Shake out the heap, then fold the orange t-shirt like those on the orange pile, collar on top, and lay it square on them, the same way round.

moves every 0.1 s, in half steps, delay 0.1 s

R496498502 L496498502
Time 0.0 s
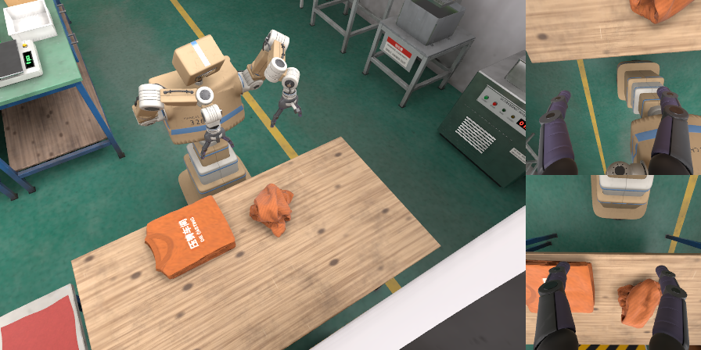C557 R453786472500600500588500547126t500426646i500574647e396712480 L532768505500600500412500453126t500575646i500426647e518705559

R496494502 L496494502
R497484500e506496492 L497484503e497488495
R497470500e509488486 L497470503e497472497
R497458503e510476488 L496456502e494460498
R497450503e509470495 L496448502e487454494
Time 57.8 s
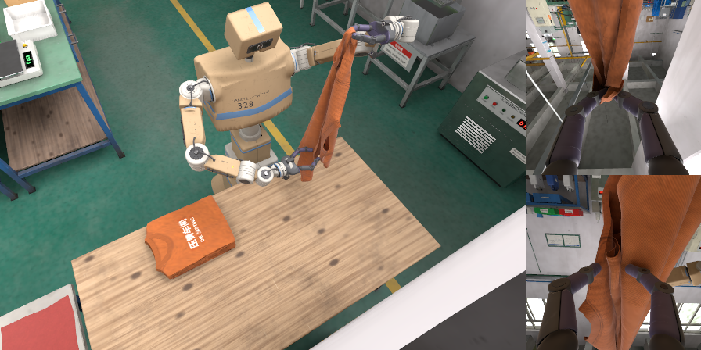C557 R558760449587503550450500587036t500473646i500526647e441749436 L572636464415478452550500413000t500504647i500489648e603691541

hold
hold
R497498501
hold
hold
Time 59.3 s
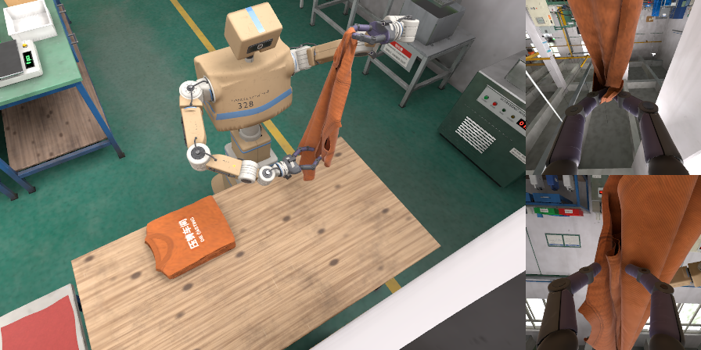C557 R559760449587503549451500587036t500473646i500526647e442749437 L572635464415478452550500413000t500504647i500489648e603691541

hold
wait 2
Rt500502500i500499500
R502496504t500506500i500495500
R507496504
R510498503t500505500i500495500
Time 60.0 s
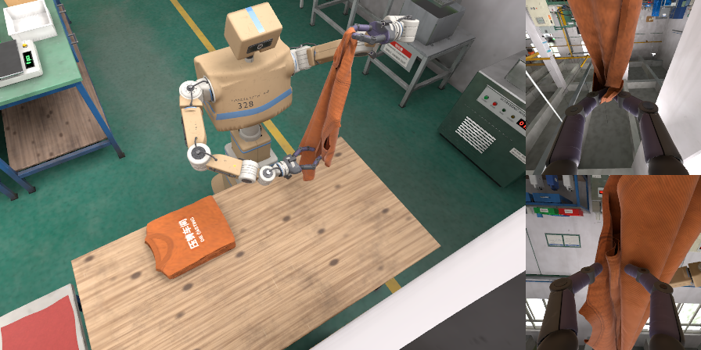C557 R560760449587503550450500587030t500477646i500523647e442749437 L572635464415478452550500413000t500504647i500489648e603691541

R507498504t500505500i500495500
R504496505t500505500i500495500
Rt500505500i500495500
Rt500505500i500495500
Rt500505500i500495500
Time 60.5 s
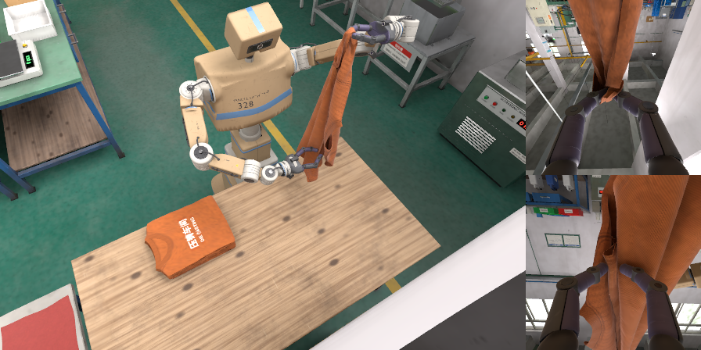C557 R562760450587503550450500587015t500485646i500516647e445749437 L572635465415478452550500413000t500504647i500489648e603691541

Rt500505500i500495500
Rt500505500i500495500
Rt500505500i500495500
Rt500505500i500494500
Rt500505500i500494500
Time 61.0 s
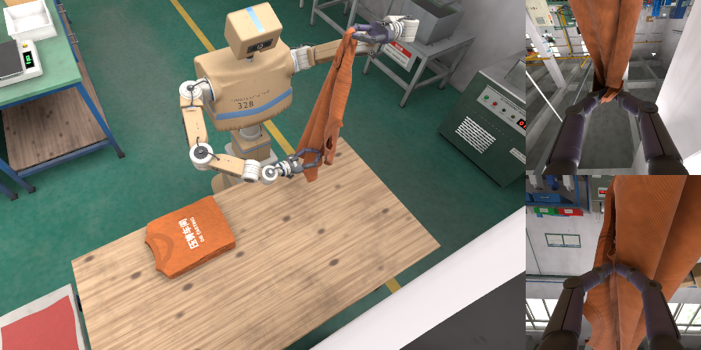C557 R562760450587503549451500587001t500492646i500510647e445749437 L572635465415478452550500413000t500504647i500489648e603691541

Rt500506499i500493499
Rt500507499i500492499
Rt500510495i500486493
Rt500524486i500467480
Rt500535476i500453463
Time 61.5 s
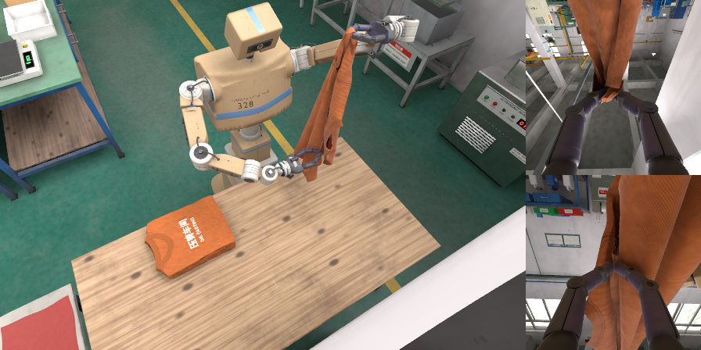C557 R562760450587503549451500587000t500493648i500509648e445749437 L572635465415478452550500413000t500504647i500489648e603691541

R495498501t500537474i500450459
hold
R496498500
hold
hold
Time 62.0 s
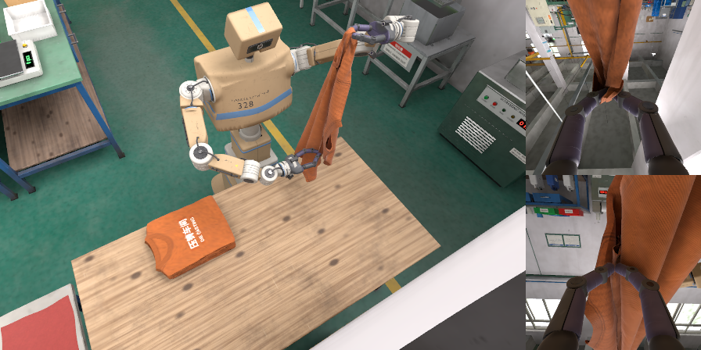C557 R561760449587503549451500587000t500495647i500509648e444749437 L572635464415478452550500413000t500504647i500489648e603691541

hold
R496496502
hold
hold
Rt500532477
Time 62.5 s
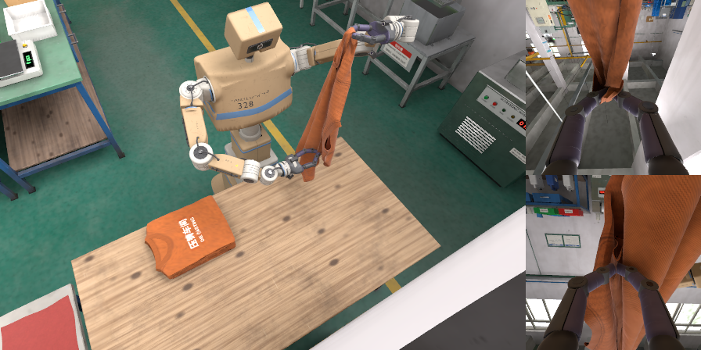C557 R561760449587503549451500587000t500498645i500508648e444749437 L572635465415478452550500413000t500504647i500489648e603691541

hold
hold
hold
hold
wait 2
R483492494500504500500 L498498503500496500500
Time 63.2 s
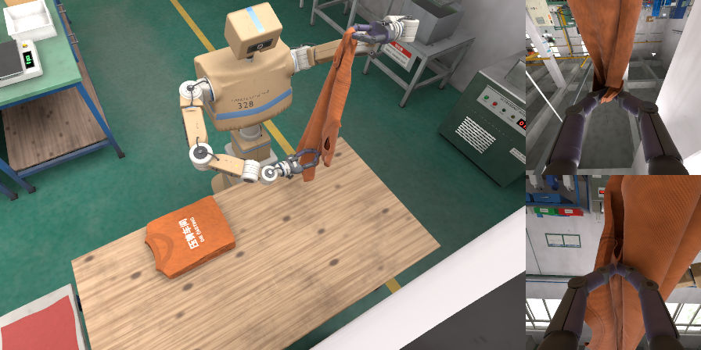C557 R561760449587503549451500587000t500498645i500508648e444749437 L572635464415478452550500413000t500504647i500489648e603691541

R466488487500508500500 L501500503500492500500
R449482476499510502500 L502500504501490498500
R435476468498514503500 L505502503501486498500
R430470465499516502500e426478491 L508502502501484498500
R433466464499518502500e426474495 L512502503502484497500
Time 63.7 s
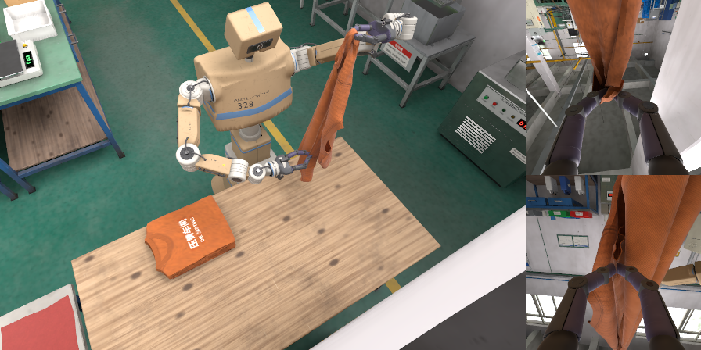C557 R550756443591505541459499591000t500498645i500509648e432748435 L574636464420479444558500418000t500504647i500489648e606693544

R436462463499518502500e433478499 L514502504502482497500
R438460467498516503500t500531477e437482504 L513504501502482497500
R441456467498516503500e443478505 L515504502503482499500
R442456468498518503500e444472508 L518504501503482499500
R445452467499518502500 L521504501502482497500
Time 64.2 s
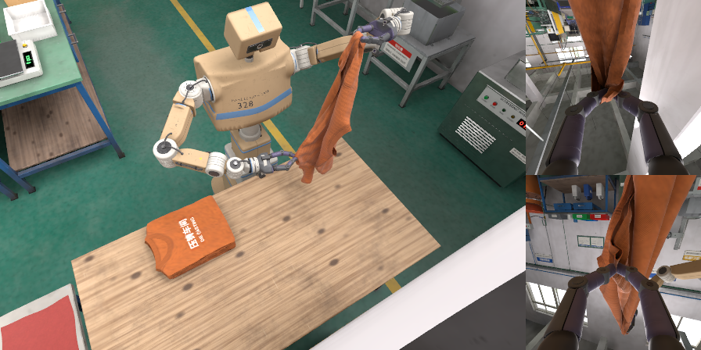C557 R534746433597508525475500597000t500498645i500509648e413742435 L579638464430482431570501428000t500504647i500489648e610694551

R447446468500518504500 L522504502502482497500
R450442470500518504500 L521504501504482498500
R453438469500518504500 L523506500504482498500
R458436470500516504500 L525506501504482498500
R463436473500516504500i500450458 L526504499504482498500
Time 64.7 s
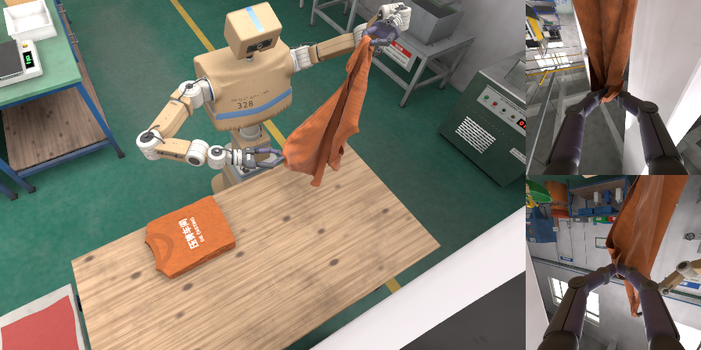C557 R521732423599512508492499600000t500499645i500509649e399733439 L585640463442486420581500441000t500504647i500489648e611694556

R463432473500518504500 L526506499504482498500
R466432475500516504500 L524506498504482498500
R467428473500516504500 L525506497504482498500
R470428472500518504500 L524506496504482498500
R473428475501520503500 L524508496504482498500
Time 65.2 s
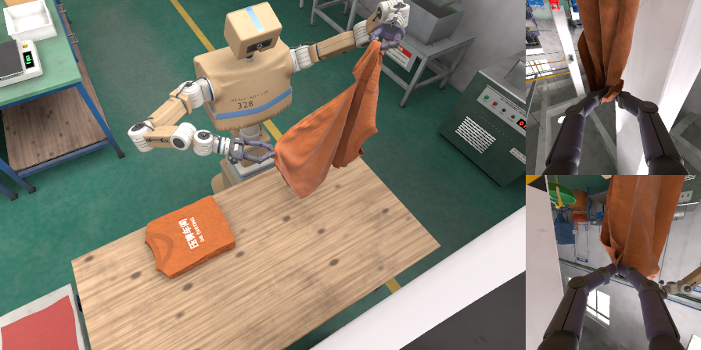C557 R512714415598516493507500600000t500499644i500509649e394725442 L593642461455490411589500455000t500504647i500489648e612693560

R474424477499522502500 L524510496505480499500
R477426477499522502500 L521510496505480499500
R478426478500522500500e510454506 L520512494507480497500
R481426477500522500500 L521512492505482499500
R483424478500524500500t500529479 L520514491505482499500
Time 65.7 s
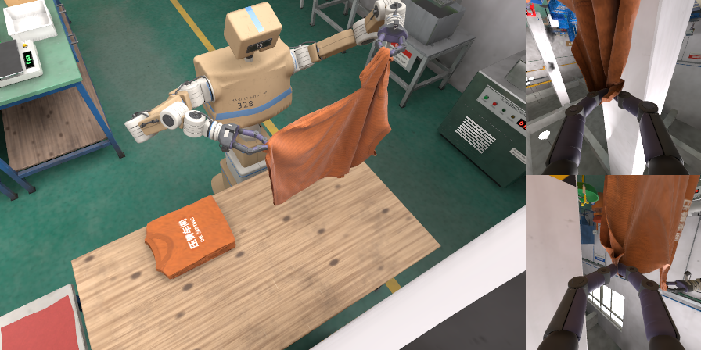C557 R505695407595517474527500596000t500500644i500509649e395714443 L600646459471495404596500471000t500504647i500489648e612692563

R486422477500524500500 L521514492505480499500
R488426481500522500500 L519514493505482499500
R490436485500518500500 L516512493504486498500
R495454490500512500500 L509506496503490499500
R496474495500508500500 L503502499
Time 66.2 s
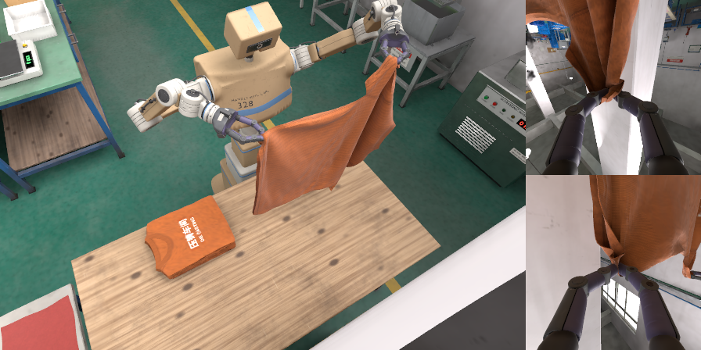C557 R502677401589517457544499590000t500500644i500509649e401702445 L606650456486500401599500486000t500504647i500489647e611691563

L499500502500498500500
hold
hold
hold
hold
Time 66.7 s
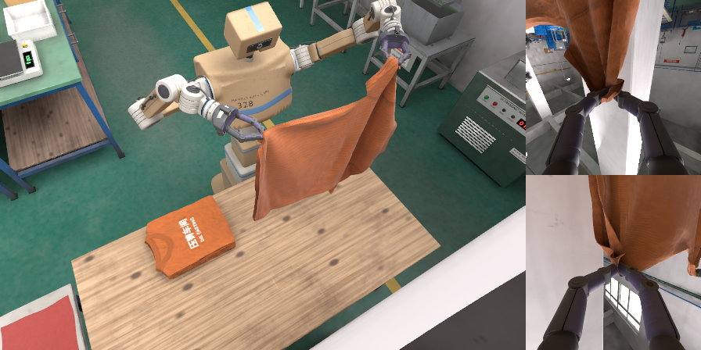C557 R502676400588517455546499589000t500500644i500510649e402699446 L606651456487500401599500487000t500504647i500489647e611691563

hold
R501498503 L500496504
hold
hold
hold
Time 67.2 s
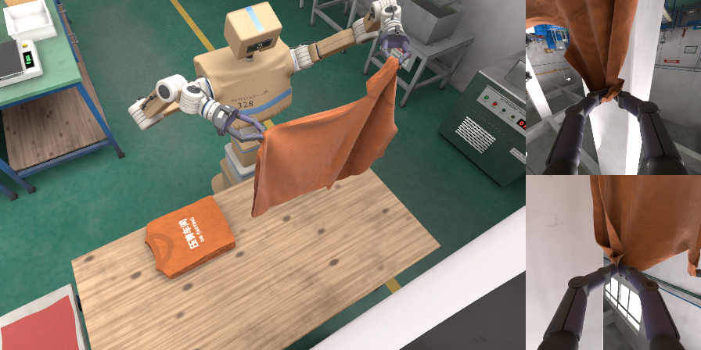C557 R502676400588517455546499589000t500500644i500510649e402699446 L607651456487500401599500487000t500504647i500489647e611691563

hold
hold
hold
hold
hold
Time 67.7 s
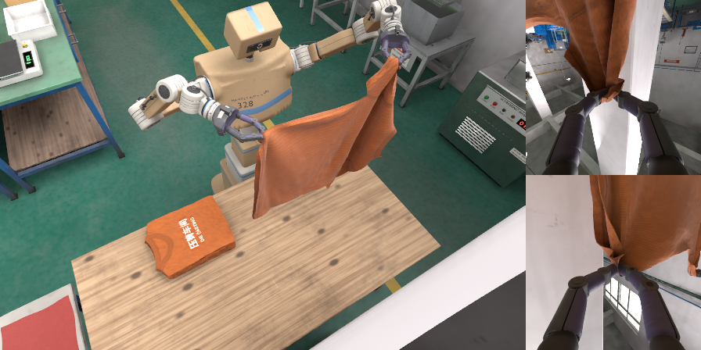C557 R502676400588517455546499589000t500500644i500510649e402699446 L607651456487500401599500487000t500504647i500489647e611691563

hold
hold
hold
hold
hold
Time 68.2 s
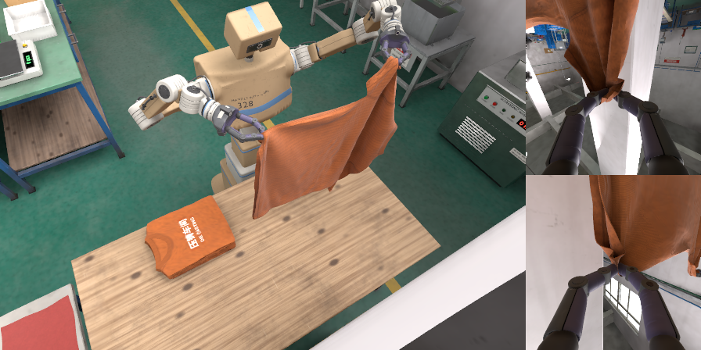C557 R502676400588517455546499589000t500500644i500510649e402699446 L607651456487500401599500487000t500504647i500489647e611691563

hold
hold
hold
hold
hold
